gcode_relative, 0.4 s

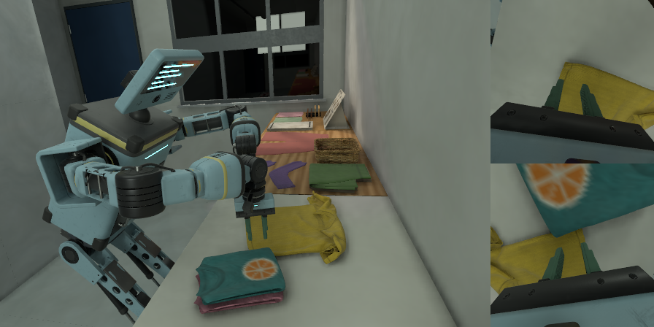R 557 -179 67, 3 -1 -100, -97 -25 -3, 33. L 487 71 67, 2 -1 -100, 93 38 1, 33. Base. Camera 724 -956 556, -22 92 -31, 97 21 -7

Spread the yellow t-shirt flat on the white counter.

T1 G91 G1 X-7.7 Y-2.4 Z-5.8 A-0.2 B0.9 C0.8 S33.4
T2 G91 G1 X-9.2 Y-3.7 Z-6.4 A0.6 B0.9 C-5.6 S33.2
